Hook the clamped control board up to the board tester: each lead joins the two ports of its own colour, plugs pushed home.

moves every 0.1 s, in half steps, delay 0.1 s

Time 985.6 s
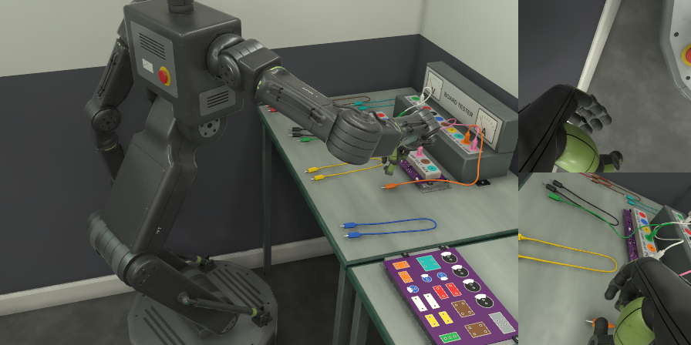C534 R581703553480598502508500600015t516524606i518564607m507544574r490540566l478539559e543634476 L369811602467565432506429430036t515479624i521428626m504427625r488427622l473425609e381687605

hold
Rt501504500
Rt500507498i501492497m500500499r500500499l501500499
Rt500501500i500500501m500500501r500499500l501500500
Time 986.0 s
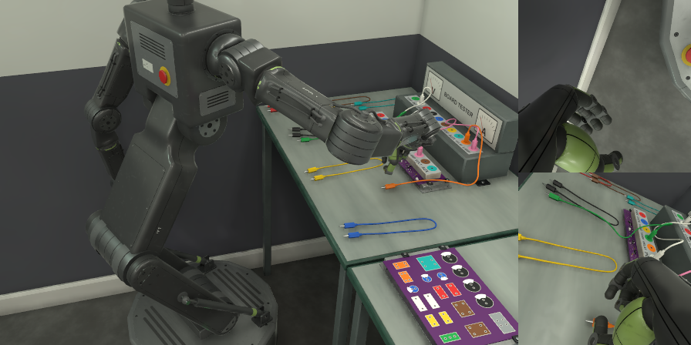C534 R581703553480598502508500600011t518528606i518564607m507544574r490540566l479539559e543634476 L369811602467565432506429430036t515479624i521428626m504427625r488427622l473425609e381687605

Ri500502501r500500501
Rr500500501l500500501
R508506503501500503500
R518516502498500506500
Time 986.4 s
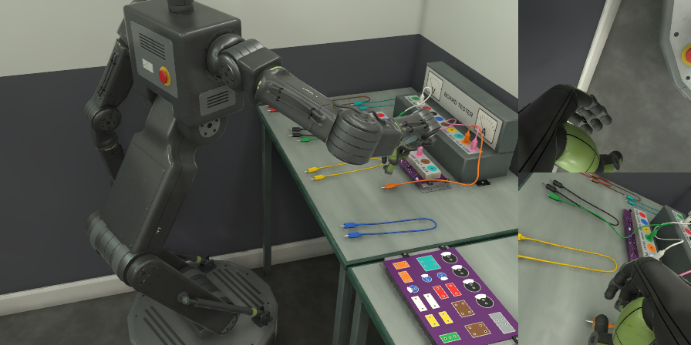C534 R582703553479598502508499600012t518528606i518566608m507544575r490540566l479539560e544635477 L369811602467565432506429430036t515479624i521428626m504427625r488427622l473425609e381687605

R531526500499500509500
R539534499501500510500
R535536501502500508500
R528532501500500507500
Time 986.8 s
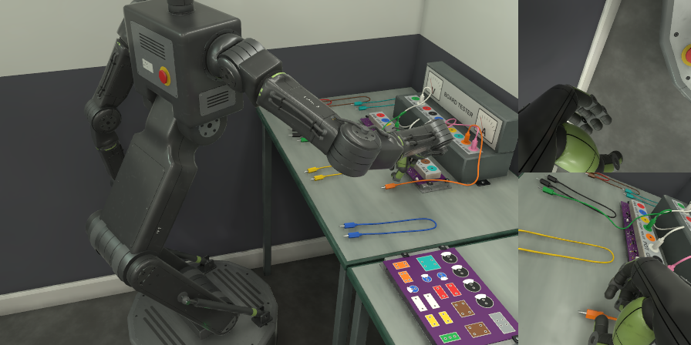C534 R589710553472596503508499600012t518528606i518566608m507544575r490540566l479539560e546647484 L369811602467565432506429430036t515479624i521428626m504427625r488427622l473425609e381687605

R515520502
hold
hold
hold
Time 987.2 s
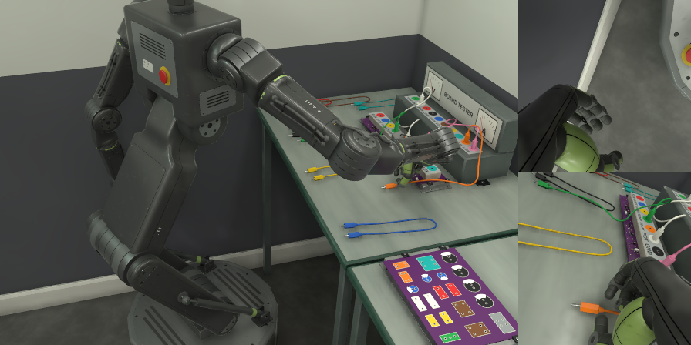C534 R591713553471596503508500600012t518528606i518566608m507544575r490540566l479539560e546650487 L369811602467565432506429430036t515479624i521428626m504427625r488427622l473425609e381687605

R497496505498492492500
R495494508498482485500
R492494512498478480500
R492496512500478478500
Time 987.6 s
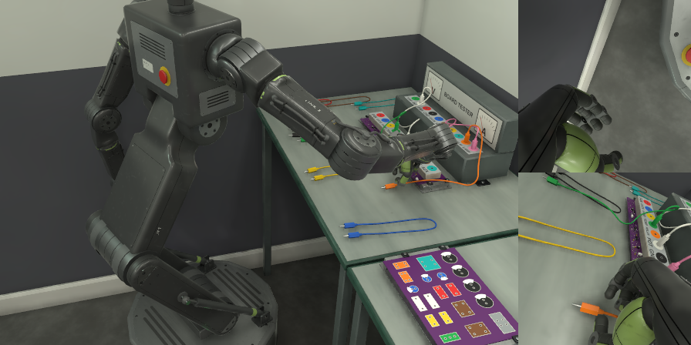C534 R590712554480598499497500600012t518528606i518566608m507544575r490540566l479539560e546649486 L369811602467565432506429430036t515479624i521428626m504427625r488427622l473425609e381687605

R492512509500484486500
R495528504
R496536502
R499530502500500500500
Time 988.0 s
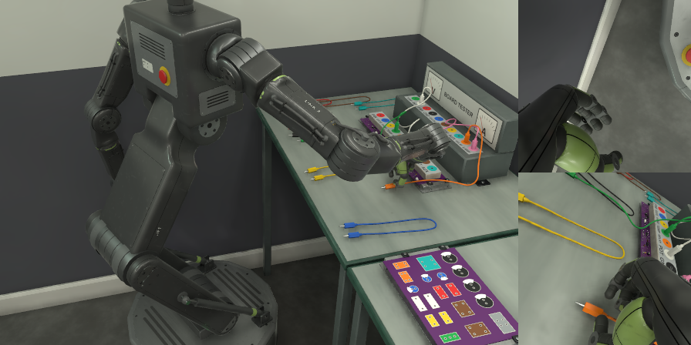C534 R589717555486599498490501600012t518528606i518566608m507544575r490540566l479539560e546651486 L369811602467565432506429430036t515479624i521428626m504427625r488427622l473425609e381687605

R499522502
R499514502
R499508502
hold
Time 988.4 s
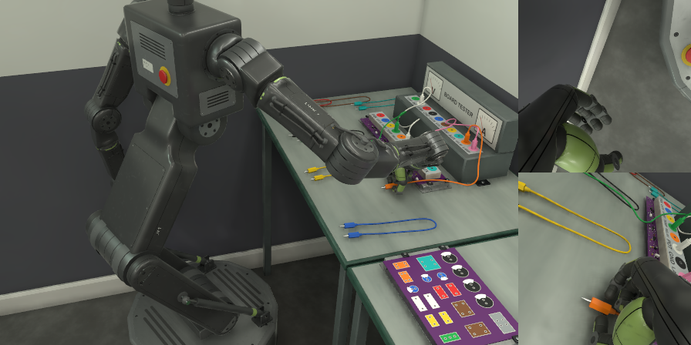C534 R589721555486599498490500599012t518528606i518566608m507544575r490540566l479539560e545653487 L369811602467565432506429430036t515479624i521428626m504427625r488427622l473425609e381687605

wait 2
Rt500505500i500495500
hold
R501498503i501495500
Ri501495500
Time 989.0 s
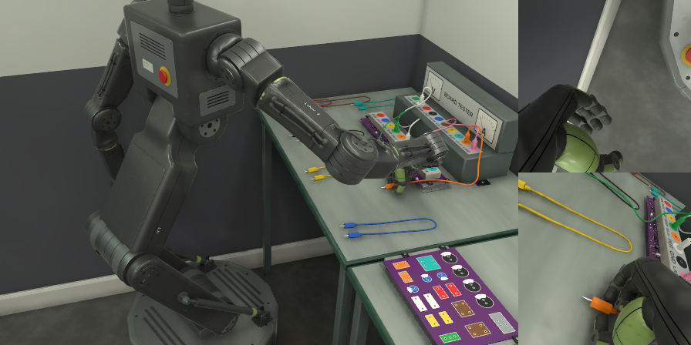C534 R589721555486599498490500599006t518532606i518562608m507544575r490540566l479539560e545653487 L369811602467565432506429430036t515479624i521428626m504427625r488427622l473425609e381687605

Rt500501500i501495500
Rt500502500i500497500
Rt501504497i501494496m500500498r500500498l500500499
Rt501512493i502488492m500500497r500500497l500500497
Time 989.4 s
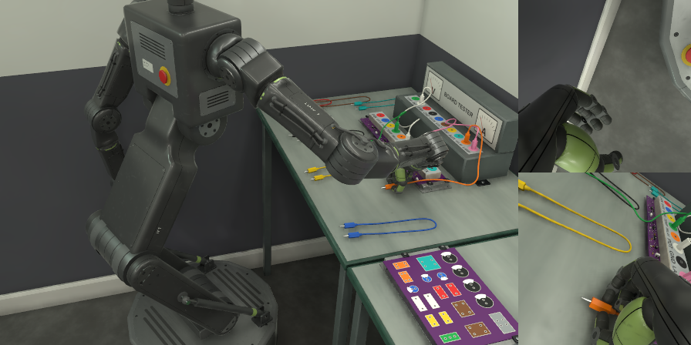C534 R589721555486599498490501599003t517533607i518558609m507544575r490540566l479539560e545653487 L369811602467565432506429430036t515479624i521428626m504427625r488427622l473425609e381687605

Rt502517490i503484489m500500497
Rm500500497r500500497l501500497
Rt502518490i503485492m500500497r500500497
Rm500500497r500500497l501501498
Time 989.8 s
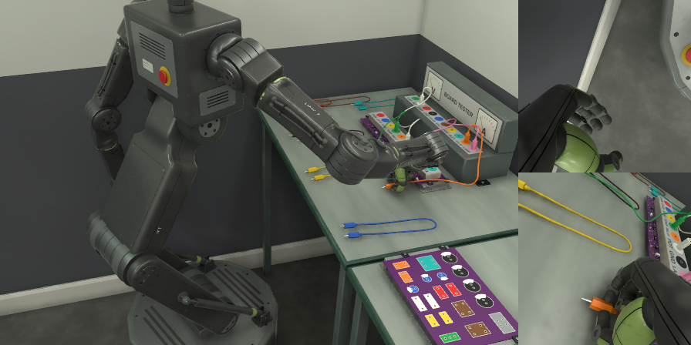C534 R589721555486599498490500599000t517535605i520556606m507544571r490540563l479539556e545653487 L369811602467565432506429430036t515479624i521428626m504427625r488427622l473425609e381687605

Rm500500497r500500497l500501498
Ri503484491m500500497r500500497l500500498
Rt503517490m500500497l500500498
Rm500500497r500501498l500501498
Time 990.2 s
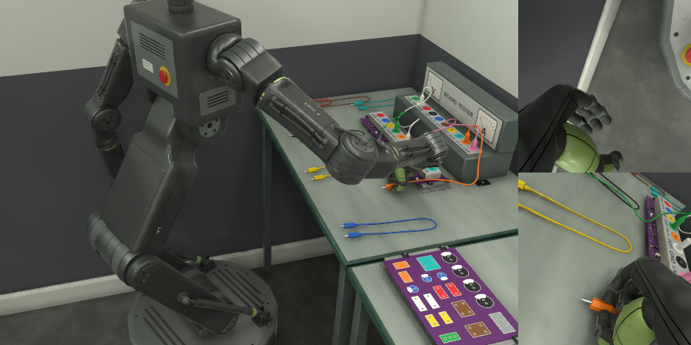C534 R589721555486599498490500599000t517535606i519556607m507544567r490540559l479540554e545653487 L369811602467565432506429430036t515479624i521428626m504427625r488427622l473425609e381687605

hold
R499492502t503515491i503487492m500501498r500501498l500501498
R501480503t503513492i502488493m500501498r499501498
R500466507498502496500t502512493i502489494
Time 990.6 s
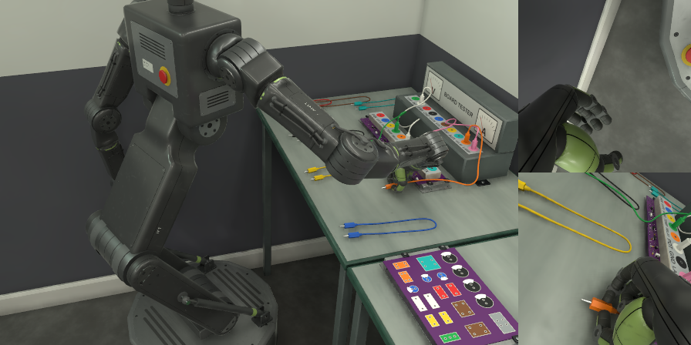C534 R589720555486599498490500599000t517535606i519556607m507544564r491541557l479541552e545653487 L369811602467565432506429430036t515479624i521428626m504427625r488427622l473425609e381687605

R501456517496506488500t502511494i502490495r499502499
R500450526493510481500
R501448536492512476500t503510494i498491495
R501452543492516471500
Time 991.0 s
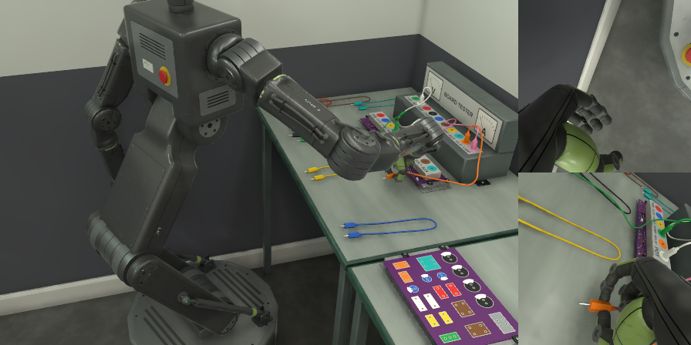C534 R590711558496600495496505600000t517535606i523555607m507545563r490543556l478541551e546646483 L369811602467565432506429430036t515479624i521428626m504427625r488427622l473425609e381687605

R501462548490516470500t503510495i498492496
R501466550489516469500
R503468552490516467500i499492496
R505470553490518467500
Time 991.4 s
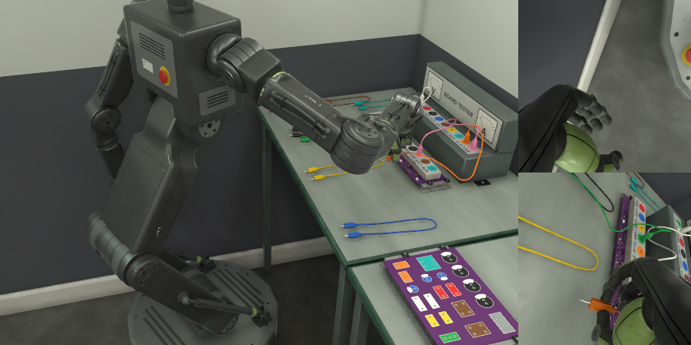C534 R591703568518597486509512599001t518535606i521556607m507545563r490543556l478541551e548645485 L369811602467565432506429430036t515479624i521428626m504427625r488427622l473425609e381687605

R503472552490518467500
R503470552490518467500
R504470550490518467500
R506470551490518467500
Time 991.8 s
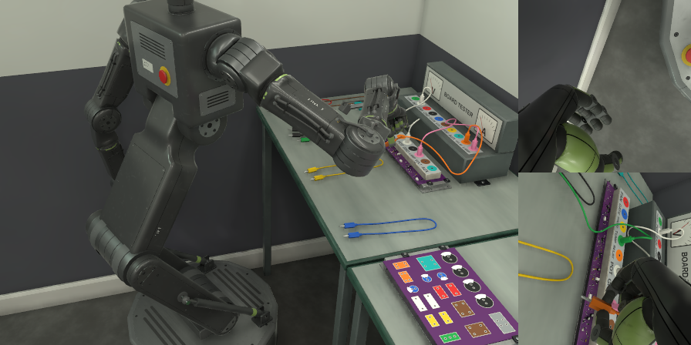C534 R592696578538589475525515595001t518534606i519556607m507545563r490543556l478541551e551654496 L369811602467565432506429430036t515479624i521428626m504427625r488427622l473425609e381687605

R506472551490518467500
R503472552488516466500
R504472550487516468500
R509478549489518469500
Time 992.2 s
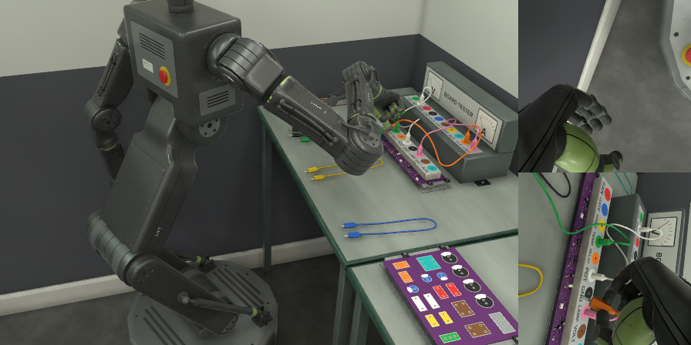C534 R593690588554576463541515590001t518534606i519556607m507545563r490543556l478541551e553662512 L369811602467565432506429430036t515479624i521428626m504427625r488427622l473425609e381687605

R519486548490518467500
R525492547488516466500
R530496545487516468500e504506576
R533502545489516469500
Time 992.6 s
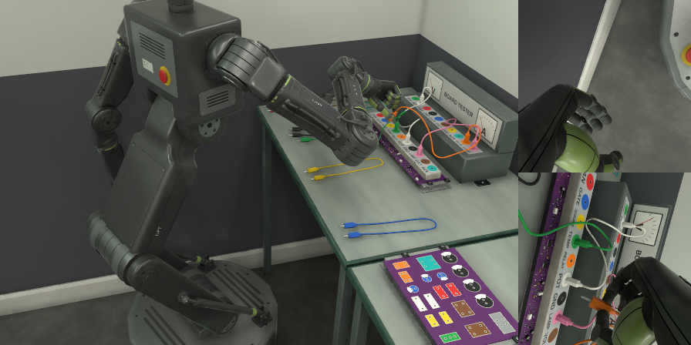C534 R598686598564558450555510583001t518534606i519556607m507545563r490543556l478541551e554666530 L369811602467565432506429430036t515479624i521428626m504427625r488427622l473425609e381687605

R534506543490516470500
R531518536491514473500
R527538524492510479500t501510494i501493497
R522548514495506485500
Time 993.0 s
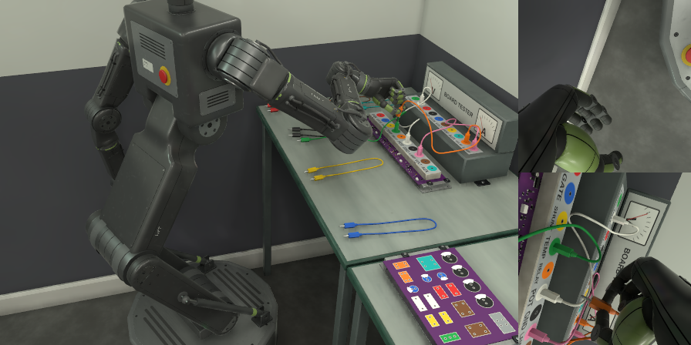C534 R606688606568540438566503575001t518534606i519556607m507545563r490543556l478541551e552668543 L369811602467565431506429430036t515479624i521428626m504427625r488427622l473425609e381687605

R516544505496502491500
R509528501
R503512499501500498500t500510495i502489494
hold
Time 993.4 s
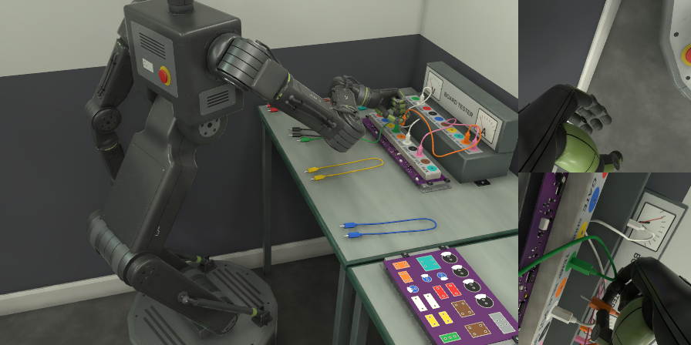C534 R609696607569534436568500573001t518534606i519556608m507545563r490543556l478541551e550670546 L369811602467565431506429430036t515479624i521428626m504427625r488427622l473425609e381687605

hold
hold
hold
hold
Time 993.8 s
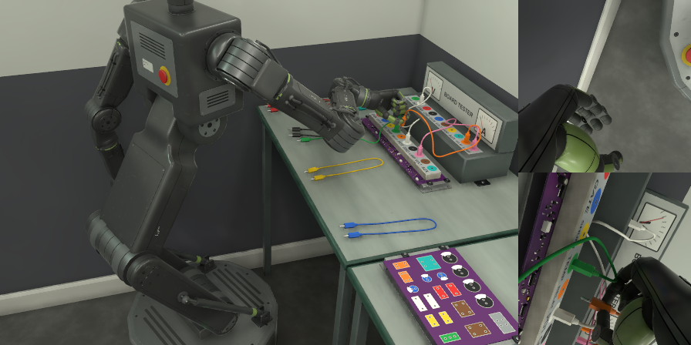C534 R609696607569535436568500573001t517534606i519556607m507545563r490543556l478541551e550670546 L369811602467565431506429430036t515479624i521428626m504427625r488427622l473425609e381687605

R499500497
hold
R501498498
R501498498
hold
Rt501513493i502488493
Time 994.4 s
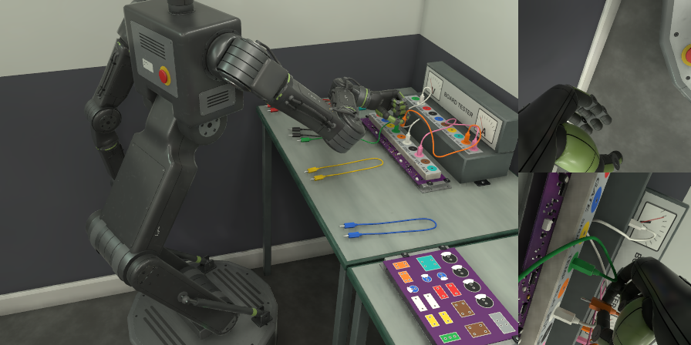C534 R609696607569535436568500573001t517534606i519556607m507545563r490543556l478541551e550670545 L369811602467565431506429430036t515479624i521428626m504427625r488427622l473425609e381687605

R500504500498500499500t503518489i504483489
R502508501497500498500t503519489i503482489
R502510501496500495500
R502508501t503519489
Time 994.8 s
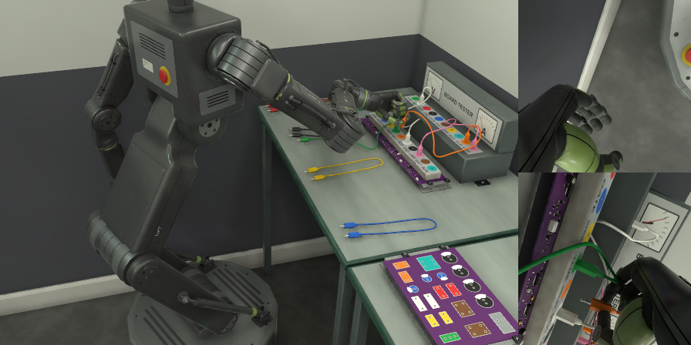C534 R609698607569532435568500573000t517535606i519555607m507545563r490543556l478541551e549670546 L369811602467565431506429430036t515479624i521428626m504427625r488427622l473425609e381687605

R502510501498500496500
R502510501498500496500
R500510500498500496500
R500510500
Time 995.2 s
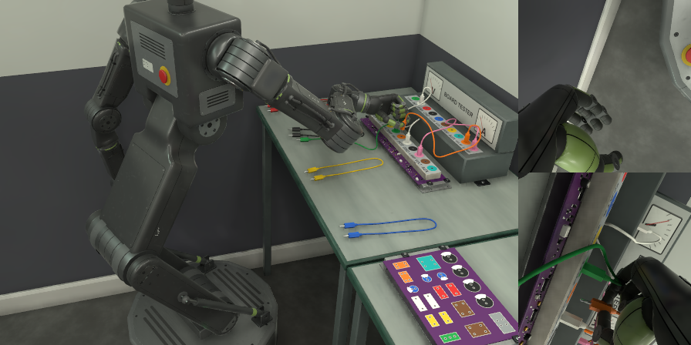C534 R609700607570529435568499573000t516535606i519555607m507545563r490543556l478541551e549671547 L369811602467565431506429430036t515479624i521428626m504427625r488427622l473425609e381687605

R500510500
R501510498
R500508500
R500506500
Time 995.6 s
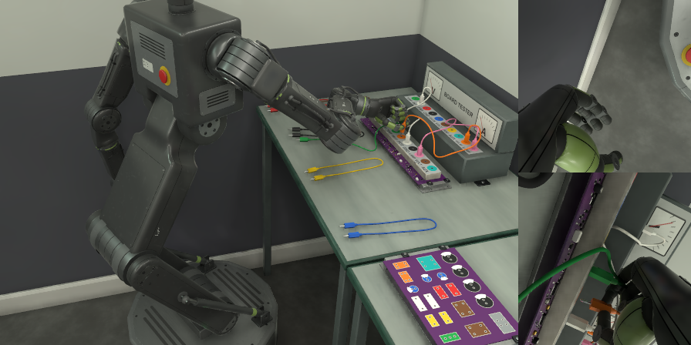C534 R609702607570529435568499573000t516535606i519555607m507545563r490543556l478541551e548672547 L369811602467565431506429430036t515479624i521428626m504427625r488427622l473425609e381687605

R500506500
R500508500
R500506500
R498508499
